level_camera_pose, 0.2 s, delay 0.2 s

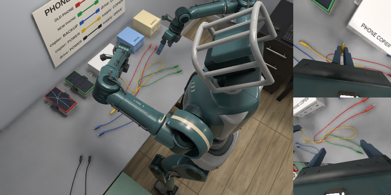R 146 961 892, -31 94 -14, 57 30 76, 110. L -99 1029 750, -18 98 5, 29 1 96, 10. Base. Camera 1122, 5 85 52, 100 -5 0
R537740473469594486557530576110 L475757437482598505529501596010 B500500500

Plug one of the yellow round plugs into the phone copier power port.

L477761449484598510555500584000
